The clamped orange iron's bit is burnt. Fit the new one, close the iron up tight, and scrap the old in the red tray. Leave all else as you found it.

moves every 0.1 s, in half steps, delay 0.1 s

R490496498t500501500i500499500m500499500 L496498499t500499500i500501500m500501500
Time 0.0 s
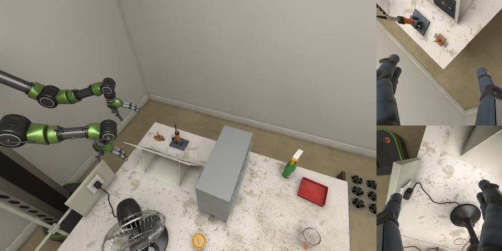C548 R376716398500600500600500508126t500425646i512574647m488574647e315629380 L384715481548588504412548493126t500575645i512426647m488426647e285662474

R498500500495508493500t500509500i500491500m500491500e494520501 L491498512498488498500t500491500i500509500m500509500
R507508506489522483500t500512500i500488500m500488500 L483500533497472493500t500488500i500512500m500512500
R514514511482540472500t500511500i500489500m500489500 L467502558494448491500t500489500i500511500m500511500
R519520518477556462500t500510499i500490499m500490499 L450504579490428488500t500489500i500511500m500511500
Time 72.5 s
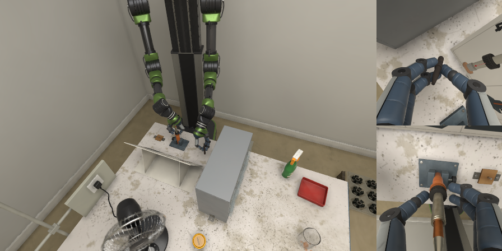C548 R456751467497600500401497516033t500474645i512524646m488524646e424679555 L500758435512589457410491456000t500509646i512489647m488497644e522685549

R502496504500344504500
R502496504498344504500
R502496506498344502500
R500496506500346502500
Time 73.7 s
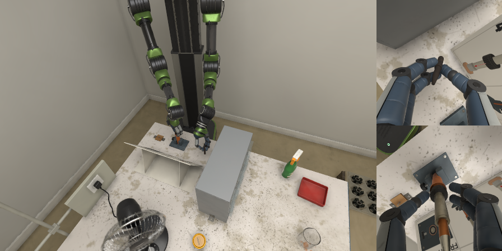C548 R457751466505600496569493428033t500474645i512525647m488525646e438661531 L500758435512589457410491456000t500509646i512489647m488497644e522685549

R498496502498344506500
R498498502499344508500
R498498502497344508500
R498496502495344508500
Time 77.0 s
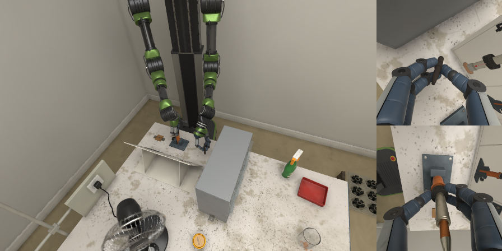C548 R457751467496600495460494409020t500480645i512517646m488518646e432664532 L500758435512589457410491456000t500509646i512489647m488497644e522685549

R498498500501658492500
R498498500501658490500
R498498502499658488500
R496498502497658490500
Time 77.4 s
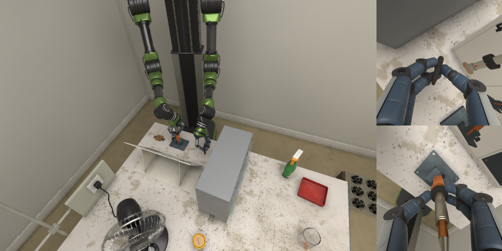C548 R457751466496600499405496468020t500480645i512517646m488517646e427673544 L500758435512589457410491456000t500509646i512489647m488497644e522685549

R498498502497658492500
R498498502496652496500
R498498502496646496500i500496499m500496499
R500498500494614498500t500504499i500498500m500498500
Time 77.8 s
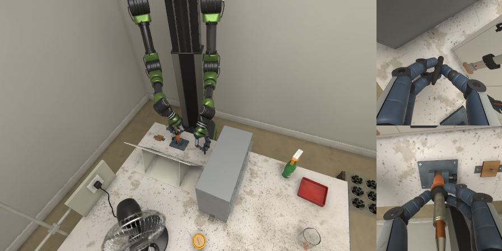C548 R457751466499600502413498549020t500479645i512516646m488517646e424680558 L500758435512589457410491456000t500509646i512489647m488497644e522685549

R500498500494572498500t500500499i500501500m500501500
R500498502496532498500t500498500i500502500m500502500
Rt500497500i500503500m500503500
R498498502498476500500t500496500i500504500m500504500
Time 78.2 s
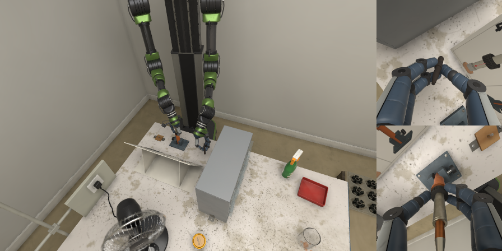C548 R457751466500600501446499584023t500478645i512518646m488519646e425682564 L500758435512589457410491456000t500509646i512489647m488497644e522685549

R500498502498436500500t500496500i500506500m500505500
R500498502498398500500t500498500
R500498502500372500500t500499500i500504500m500503500
R502496500500360498500
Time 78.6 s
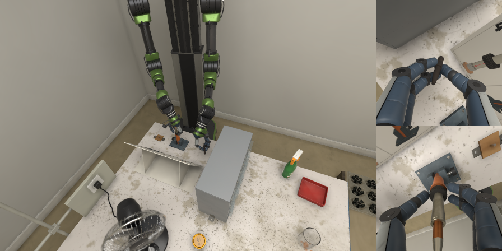C548 R456751467499600501427499569032t500474645i512523646m488523646e424681562 L500758435512589457410491456000t500509646i512489647m488497644e522685549

R502496500500354500500
R502496500500352500500
R502496502500350504500
R502496504498350504500
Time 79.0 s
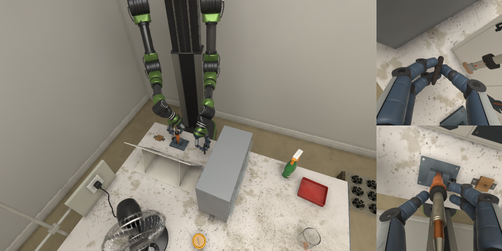C548 R456751467497600500400497500034t500474645i512525647m488525646e425676550 L500758435512589457410491456000t500509646i512489647m488497644e522685549

R502496504498350504500
R500496506500352502500
R500496506500352502500
R498496506502352502500
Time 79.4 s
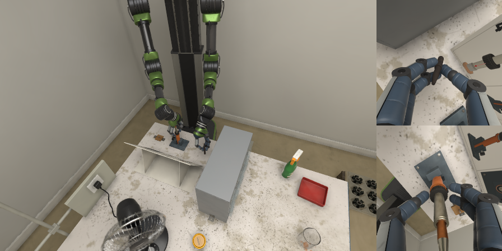C548 R457751466497600495431494428034t500474645i512525647m488525646e429668537 L500758435512589457410491456000t500509646i512489647m488497644e522685549

R498496506502352502500
R496496504502352502500
R498496504502352502500
R496496504502352502500
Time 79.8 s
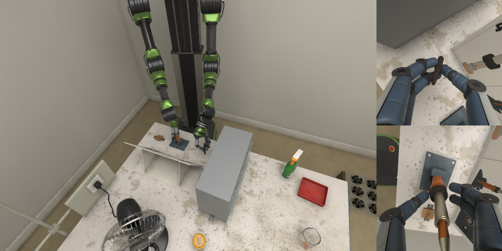C548 R457751466500600494502494400034t500474645i512525647m488525646e435660529 L500758435512589457410491456000t500509646i512489647m488497644e522685549

R498496504500350502500
R496498504500350502500
R496498504500350502500
R496498504500352504500
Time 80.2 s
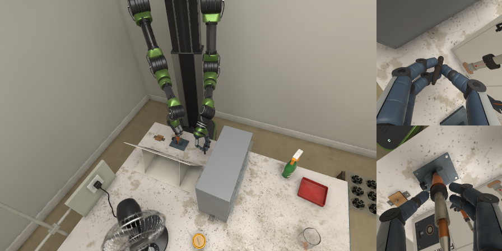C548 R457751466505600496573494432034t500474645i512525647m488525646e439662532 L500758435512589457410491456000t500509646i512489647m488497644e522685549

R496496502500352506500
R498496502499352508500t500505500i500495500m500495500
R498496502497352508500
R498498504497370508500i500495500
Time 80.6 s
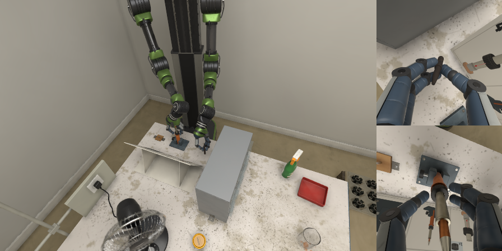C548 R456751466505600501600495504032t500475645i512524647m488524646e438670543 L500758435512589457410491456000t500509646i512489647m488497644e522685549

R498498502496412506500t500505500i500495500m500495500
Rt500505500i500495500m500495500
R498498502t500505500i500495500m500499500
Rt500502499i500498499m500498499
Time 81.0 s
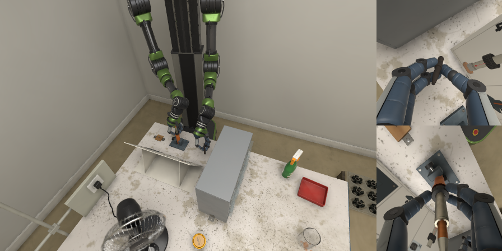C548 R456751466501600501582498557022t500480646i512519647m488519647e435676552 L500758435512589457410491456000t500509646i512489647m488497644e522685549

Rt500505498i500495498m500496498
Rt500507497i500494497m500494498
R498498502500520498500t500510496i500491497m500491497
R498498502500564496500t500517493i500486495m500486495
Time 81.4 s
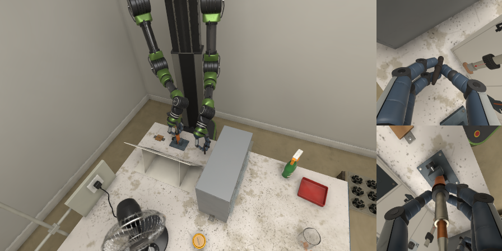C548 R456751466501600501581499558020t500481645i512518646m488519646e435676553 L500758435512589457410491456000t500509646i512489647m488497644e522685549

R498500502502608494500t500519491i500484494m500484494
R498498504502636494500m500484494
R498498504502650494500t500522490i500482493m500482493
R498498504502654498500t500524489i500480492m500480492
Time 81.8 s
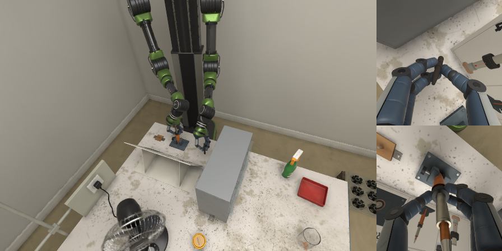C548 R456751467505600500599495509018t500482644i512517646m488518646e437672546 L500758435512589457410491456000t500509646i512489647m488497644e522685549

R500498504502656500500t500526487i500478491m500478491
R500496502502656500500
R500496502502656500500
R500496502502656500500
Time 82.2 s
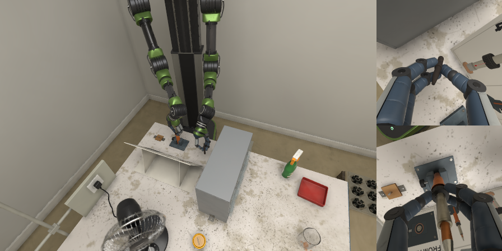C548 R456751467504600496574494433018t500482644i512517646m488517646e439663534 L500758435512589457410491456000t500509646i512489647m488497644e522685549

R500496502502658500500
R500496500502658500500
R500496500502658498500
R500498500502658498500
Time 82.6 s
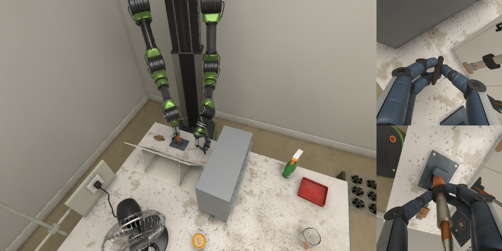C548 R457751467499600494500494400018t500482644i512517646m488517646e436660529 L500758435512589457410491456000t500509646i512489647m488497644e522685549

R498496500502646498500
R498496500502624496500
R498496500502604496500
R498496500502590496500
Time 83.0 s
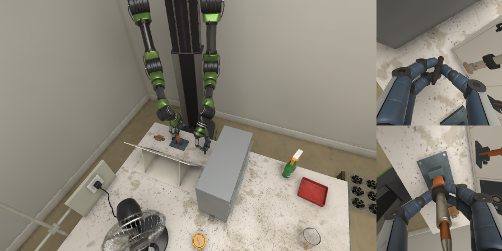C548 R457751467496600497432495427018t500482644i512517646m488517646e430666535 L500758435512589457410491456000t500509646i512489647m488497644e522685549

R498496500502584496500
R496496500500580494500
R496496500500580494500
R496496500500578494500
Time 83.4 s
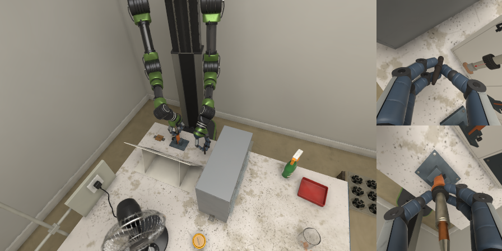C548 R457751467497600499407497463018t500482644i512517646m488517646e427672542 L500758435512589457410491456000t500509646i512489647m488497644e522685549

R496496500500578496500
R496496502500578496500
R496496502498580496500
R496496502498580496500
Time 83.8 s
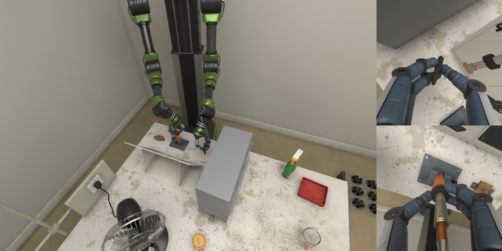C548 R457751466499600501400499503018t500482644i512516646m488517646e425676549 L500758435512589457410491456000t500509646i512489647m488497644e522685549

R496496502498574496500
R496496502498558498500
R498498504500496500500
hold
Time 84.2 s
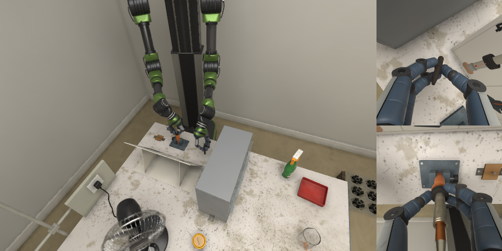C548 R457751466500600501407500537018t500481644i512516646m488517646e424679556 L500758435512589457410491456000t500509646i512489647m488497644e522685549

hold
hold
hold
Rt500523490i500483493m500482493 L498472504
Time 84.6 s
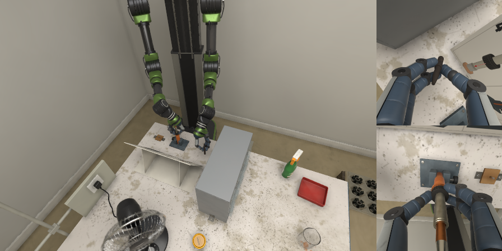C548 R457751466499600501404499527018t500481644i512516646m488517646e424678554 L500758435512589457410491456000t500509646i512489647m488497644e522685549

Rt500510496i500492497m500492497 L498446504
Rt500499500i500501500m500501500 L498410502
Rt500498500i500502500m500502500 L500382502
Rt500498500i500503500m500503500 L500364502
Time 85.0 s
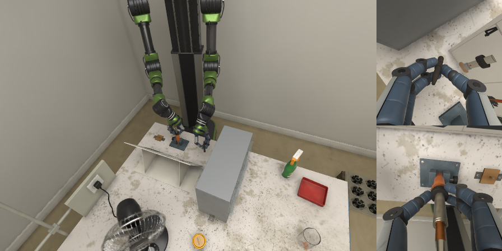C548 R457751466499600501404499527021t500479645i512517646m488518646e424678554 L500750435512589457410491457000t500509646i512489647m488497644e522685551

R500494502t500501500i500501500m500501500 L504356504
R500476502t500498500i500503500m500504500 L510354503
R498450502t500487500i500514500m500513500 L521356506
R498414502t500474499i500522500m500521500 L535358507
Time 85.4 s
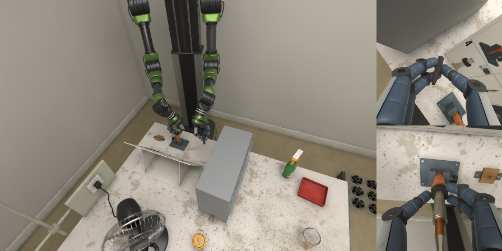C548 R457750467500600501404499527026t500477645i512520646m488521646e424679555 L501728435512589457410491457000t500509646i512489647m488497644e522685553

R498388502t500480500i500521500m500520500 L547362510
R498368502t500489500m500513500 L565370513500502500500
R498360504 L582380515500506500500
R498356504 L600394518500510500500
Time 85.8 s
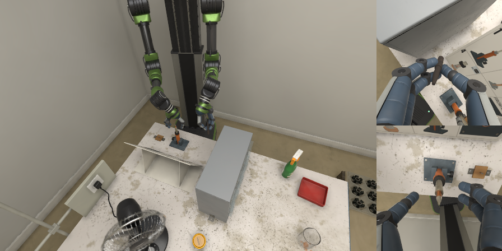C548 R457733467500600500404500527068t500456645i512541646m488541646e424679556 L508707436512589456410491457000t500509646i512489647m488497644e523685551

R498356504 L612410521502512498500
R500358504 L622424522502514498500
R500364504 L624438522500514500500
R498384504 L610454521500512500500
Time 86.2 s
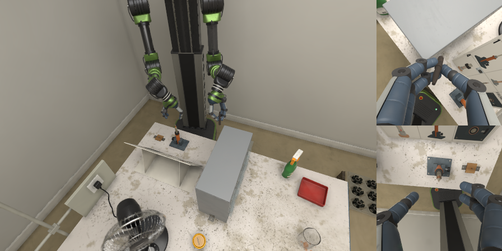C548 R457711467500600500404500527070t500456645i512543646m488542646e424678554 L525693439509589456408491463000t500509646i512489647m488497644e527684548

R498410502 L590468517
R498444504 L555482512
L529490508
hold
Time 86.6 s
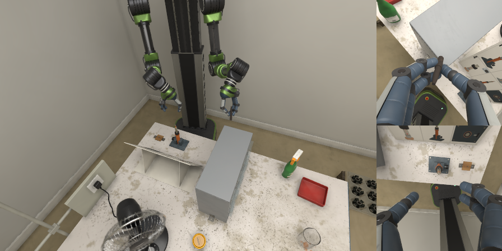C548 R457697467500600500404499527070t500456645i512543646m488542646e425676550 L539689441507589455406491467000t500509646i512489647m488497644e531683545

hold
hold
R498498502
hold
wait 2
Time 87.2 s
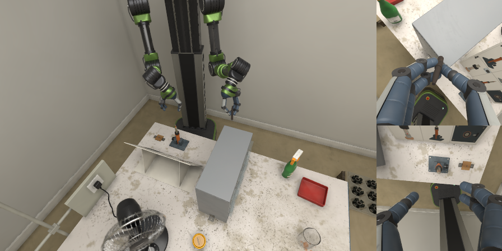C548 R457697467499600501404499527070t500456645i512543646m488542646e425676549 L540689441507589456406491467000t500509646i512489647m488497644e532683544

L496498504
hold
hold
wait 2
B500501500
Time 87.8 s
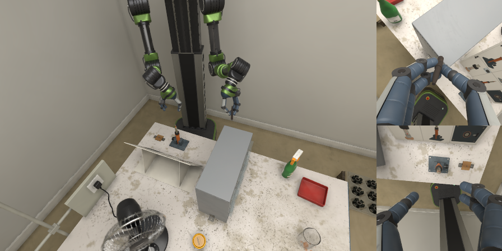C548 R457697467499600501404499527070t500456645i512543646m488542646e425676549 L539689442507589456406491467000t500509646i512489647m488497644e532683545

B500505499
B501511497
B501517496
B501522495
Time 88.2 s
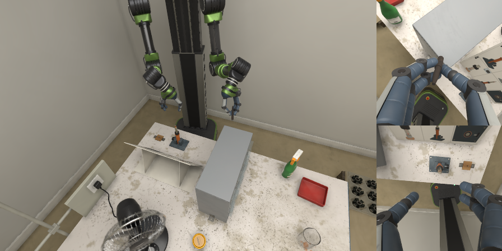C548 R458697466500600501404500527070t500456645i512543646m488542646e427676549 L541688441507589456406491467000t500509646i512489647m488497644e534683544

L506500499 B501527493
B502532492
B502537491
B503542489
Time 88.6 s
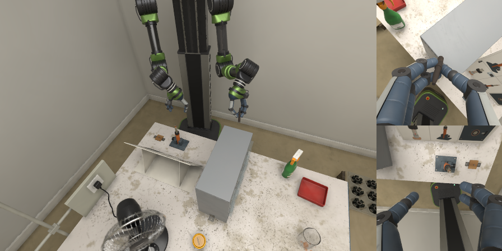C548 R468697463500600501404499529070t500456645i512543646m488542646e437676547 L550688436506589455405491469000t500509646i512489647m488497644e543683540

B503547488
B503550488
B503554487
B504557486
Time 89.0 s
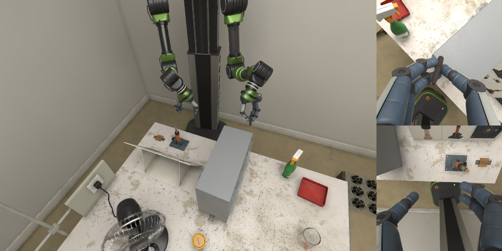C548 R482697458500600501405499533070t500456645i512543646m488542646e454676542 L563688428505589455404491473000t500509646i512489647m488497644e560683532

B504560485
B504562484
B504564484
B504565484
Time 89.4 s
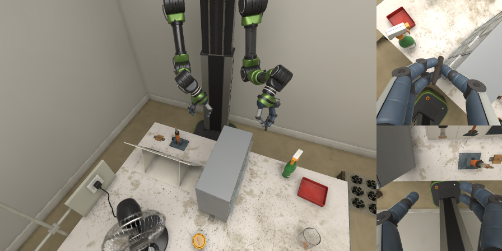C548 R501697450500600501407499537070t500456645i512543646m488542646e476676536 L580688416503589455403491477000t500509646i512489647m488497644e581683521

B504566484
B504566483
B504566483
B504565484
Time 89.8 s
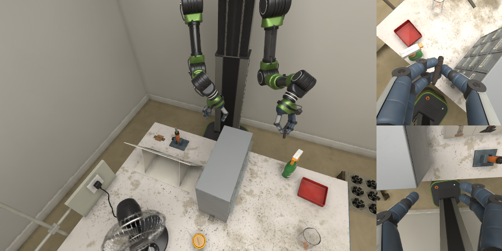C548 R521697441500600501409499541070t500456645i512543646m488542646e499676528 L599689404500589455402491482000t500509646i512489647m488497644e604683508

B504565484
B504563484
B504561485
B504558486
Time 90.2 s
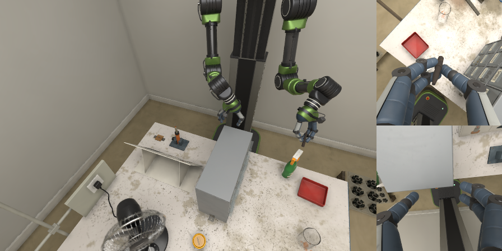C548 R540697432500600501411499546070t500456645i512543646m488542646e522676520 L615689390498589455401491486000t500509646i512489647m488497644e626683494

B504555486
B503552487
B503548488
B503544489
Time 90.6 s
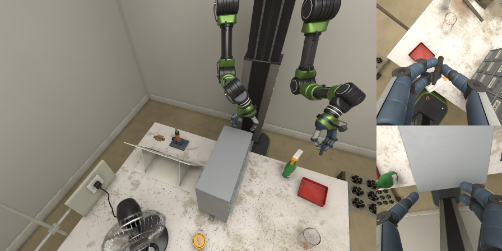C548 R555697422500600501413499549070t500456645i512543646m488542646e542676511 L629689378496589455401491490000t500509646i512489647m488497644e644683481

B503539490
B502535491
B501530492
B501524494
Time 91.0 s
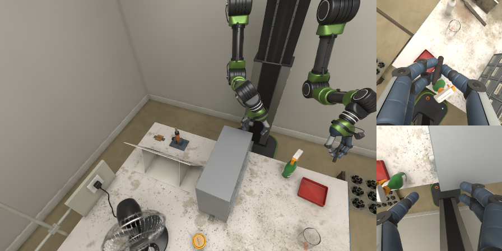C548 R566697416500600501414499552070t500456645i512543646m488542646e556676504 L638689369495589455401491493000t500509646i512489647m488497644e657683471

B501518496
B501513497
B500508498
hold
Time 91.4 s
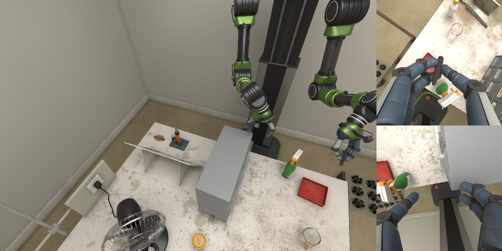C548 R570697413500600501415499553070t500456645i512543646m488542646e562676501 L642689365494589455401491494000t500509646i512489647m488497644e663683467

hold
hold
hold
hold
